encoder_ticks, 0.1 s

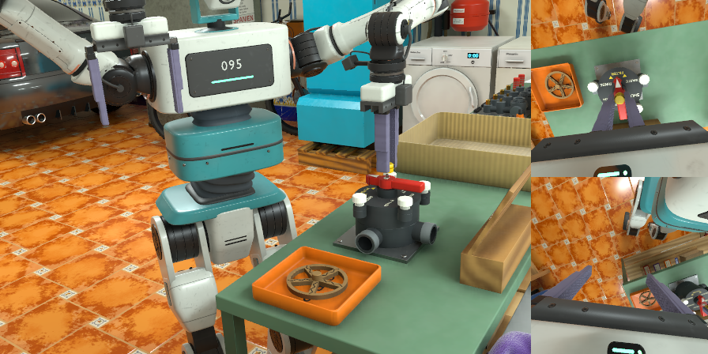R joints -9 132 45 121 -39 91 -128, 290 -234 308, 0 0 -100, 0 100 0, 128. L joints 121 42 -114 103 111 -83 85, 450 199 163, 0 0 -100, -50 87 0, 23. Torso joints 360. Camera 1325 -416 528, -87 35 -34, 40 91 -7
1951,3544,2560,3429,1605,3081,595,128,3422,2521,748,3220,3316,1109,3017,23,360

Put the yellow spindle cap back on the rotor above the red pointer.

1951,3544,2560,3429,1605,3081,595,128,3420,2521,748,3221,3314,1111,3018,0,360
